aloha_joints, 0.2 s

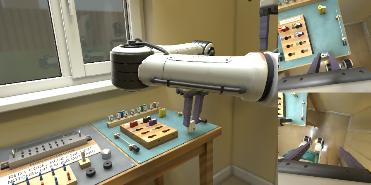R joints 143 47 -94 107 -43 111 -112, 304 -205 1145, 0 0 -100, 0 -100 0, 128. L joints 99 41 -89 122 -92 89 -105, 414 132 902, 21 -2 -98, -9 -100 0, 33. Torso joints 279. Base. Camera -37 627 1174, 83 -52 -22, -55 -83 -9
[1.729, 0.723, -1.561, 2.130, -1.613, 1.548, -1.826, 0.25, 2.499, 0.820, -1.644, 1.868, -0.755, 1.935, -1.960, 1.00, 0.279, 0.000, 0.000, 0.000]

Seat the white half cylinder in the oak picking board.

[1.775, 0.785, -1.521, 2.108, -1.546, 1.601, -1.894, 0.18, 2.499, 0.819, -1.644, 1.867, -0.755, 1.935, -1.959, 1.00, 0.279, 0.000, 0.000, 0.000]
